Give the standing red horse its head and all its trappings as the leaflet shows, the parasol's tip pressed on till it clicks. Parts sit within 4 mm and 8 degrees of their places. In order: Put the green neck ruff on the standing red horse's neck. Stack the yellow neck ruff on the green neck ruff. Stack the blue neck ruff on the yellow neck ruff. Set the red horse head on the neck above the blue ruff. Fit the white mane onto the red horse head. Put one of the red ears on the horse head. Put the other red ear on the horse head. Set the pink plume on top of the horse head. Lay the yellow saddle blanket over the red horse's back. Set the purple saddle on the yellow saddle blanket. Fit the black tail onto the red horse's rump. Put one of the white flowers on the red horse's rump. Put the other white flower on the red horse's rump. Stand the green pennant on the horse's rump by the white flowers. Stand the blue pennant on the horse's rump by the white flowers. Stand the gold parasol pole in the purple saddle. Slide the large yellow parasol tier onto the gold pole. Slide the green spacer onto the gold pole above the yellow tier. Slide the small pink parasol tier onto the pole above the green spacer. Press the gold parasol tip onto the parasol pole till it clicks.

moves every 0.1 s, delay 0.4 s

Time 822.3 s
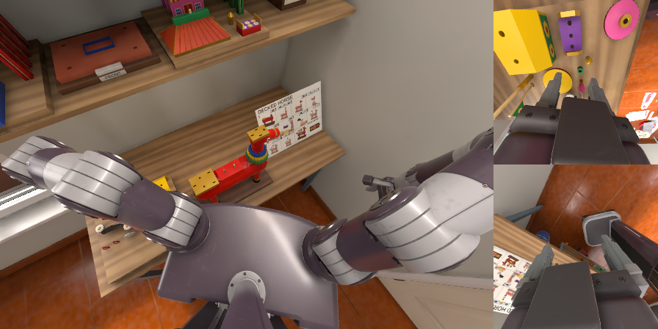C563 R609666294500600500479500402094e585545279 L393710297500600500523500403053e401583294

R501474500e498476499 L500474500e500475501
R501477500e500478500 L500477499e500478500
R500480500e501479501 L501479499e500480500
R500484500e504481502 L501483500e500484501
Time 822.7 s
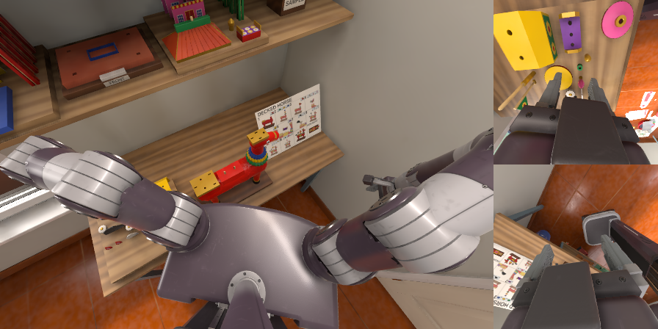C563 R609665294500600500479500402094e585545278 L393709297500600500523500403053e401582294

R500490500e504488503 L501490500e500491501
hold
hold
R501500499 L495505496500498500462
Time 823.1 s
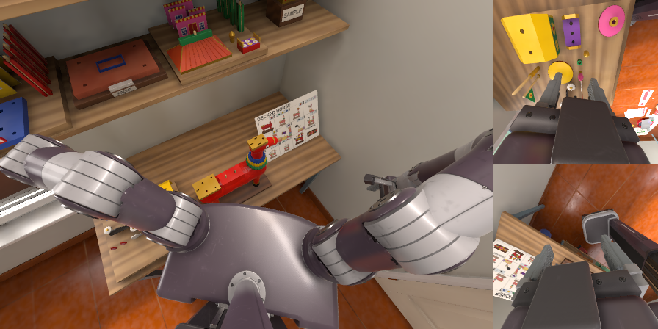C563 R609665294500600500479500402094e584544278 L393708297500600500523500403053e401582294

L488512491500496500500
L479522485500493500500
L471530479500491500500
L467535476500489500500
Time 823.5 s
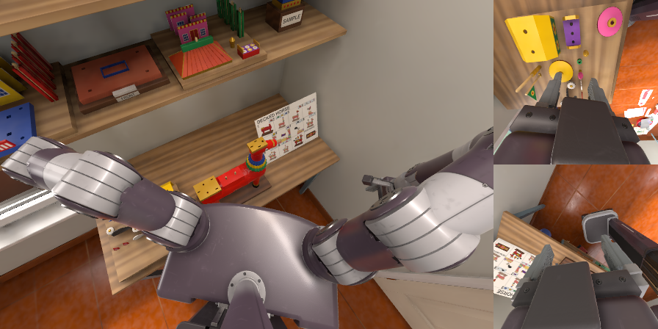C563 R609666295500600500479500402094e586545279 L393710297500600500523500403053e401583294

L466536476500489500500e471536480
L470532480500490501500e474533483
L476527484500492501500e479529486
Re499501499 L480525487500493501500e484526488
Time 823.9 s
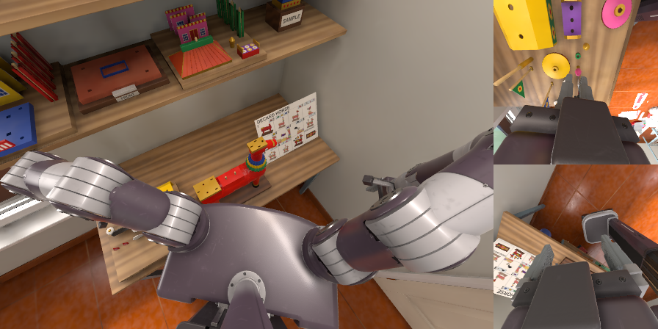C563 R609666294500600500479500402094e585545279 L385719291500600500532500405015e392592290

Re500500500 L487523491e490524492
Re501499500 L493518495e496519496
Re501500500 L496509499e498510498
Re501500500 L498502500e499503500
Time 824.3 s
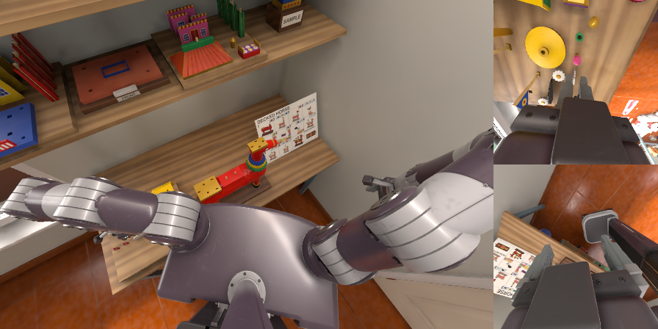C563 R610666294500600500479500402094e586545279 L373734283501600500546500411015e382607283

Le500501500
hold
hold
L500499500500499500500
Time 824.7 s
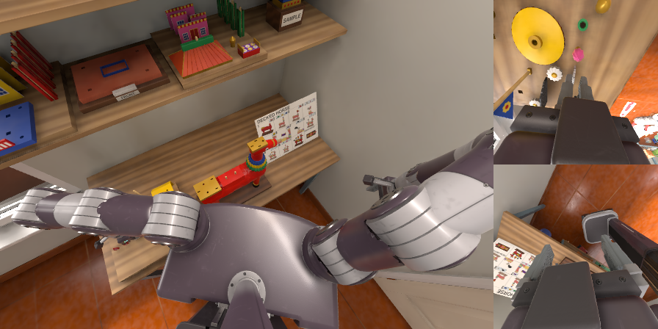C563 R609666294500600500479500402094e586544279 L370741281500600500549500413015e379614280

hold
hold
hold
hold
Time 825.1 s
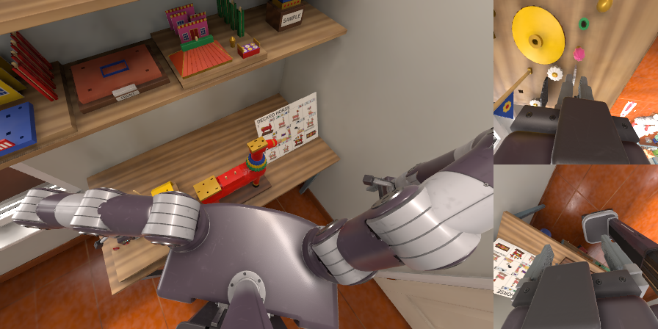C563 R609666294500600500479500402094e586545279 L369741281500600500549500413015e379614280

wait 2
L501506500
L501513501
L501519501
L500522501
L500519500
L500512500
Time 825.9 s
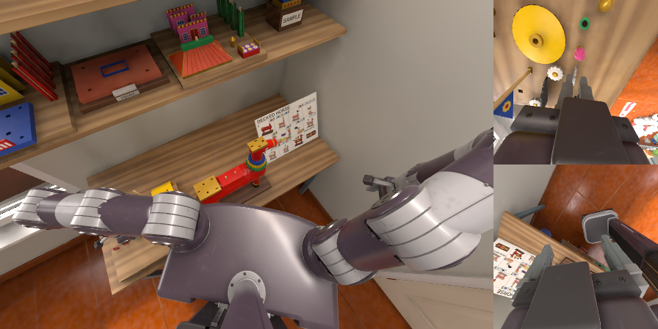C563 R609666294500600500479500402094e586544279 L369742281500600500549500413015e379615280

L500505500
hold
hold
hold
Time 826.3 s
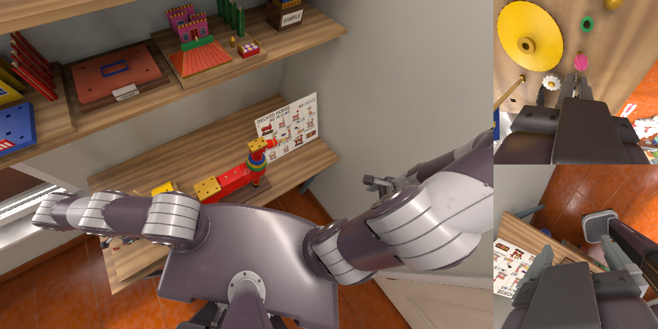C563 R609666294500600500479500402094e586544279 L369751281501600499549499413015e380624280

L501499500500500500485
hold
hold
hold
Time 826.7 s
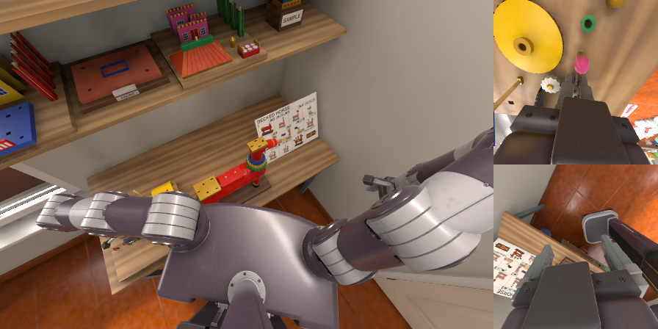C563 R609666294500600500479500402094e586544279 L369752281500600500549500413015e381626280

L501496499
L501490499
L501486500
L500485500
L501488500
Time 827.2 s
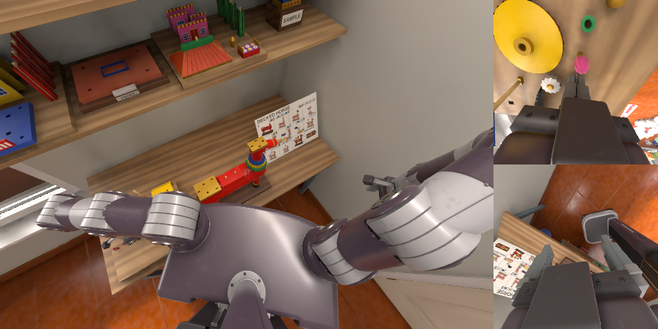C563 R609666294500600500479500402094e586544279 L369752281500600500549500413006e381626280

hold
L501498500
hold
hold
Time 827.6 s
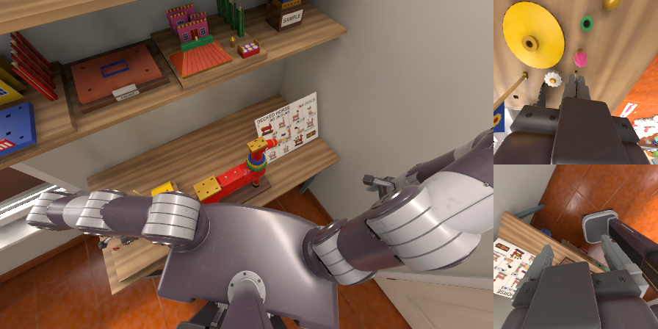C563 R609666294500600500479500402094e586544279 L369747281500600500550500413006e380621280

L501491501
L501481503
L503467511
R501500500 L506459519
L513457524500500500500
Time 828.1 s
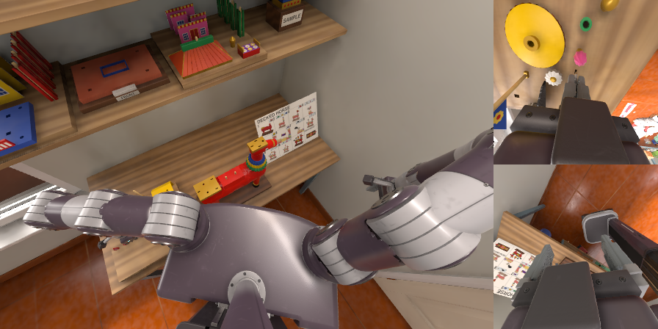C563 R609666294500600500479500402094e586544279 L369746281500600500550500413006e380620280

L521461527
L529467531
L535470533
L538472533
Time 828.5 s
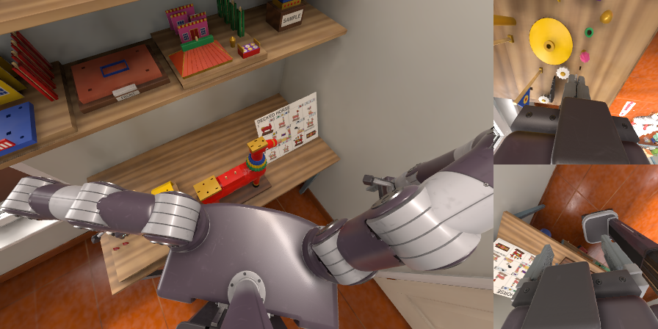C563 R609666295500600500479500402094e586544279 L371732287500600500549500413006e380607284

L538472533
L540472532
L542472530501500499500
L543472529
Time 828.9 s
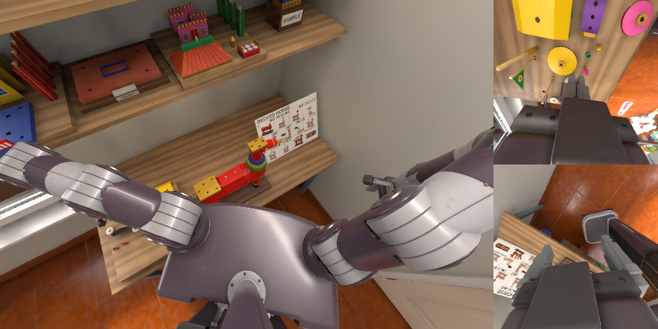C563 R609666294500600500479500402094e586544279 L381719298499600500550500413006e385592297

L543473528
L543473528
L543472528
L544472526
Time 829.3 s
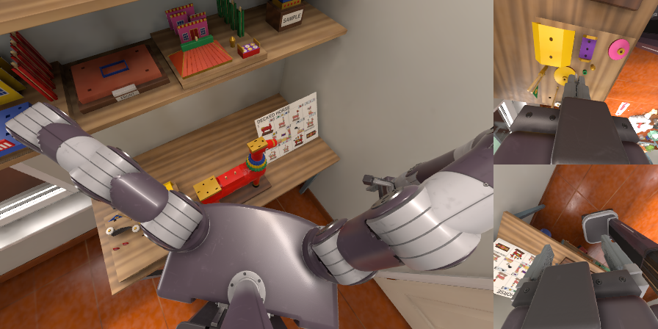C563 R609666294500600500479500402094e586544279 L399706312499600499550500413006e397580312

L545472524
L545472523
L545472522501500498500
L546472522
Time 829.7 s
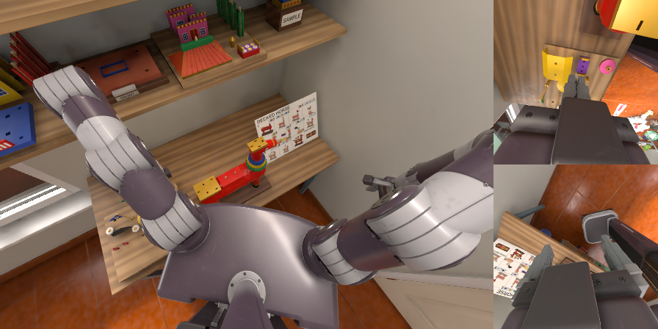C563 R609666294500600500479500402094e586544278 L417694324499600500550500413006e415568324

L545471522e547476488
L545470521
L546470521
L548471518
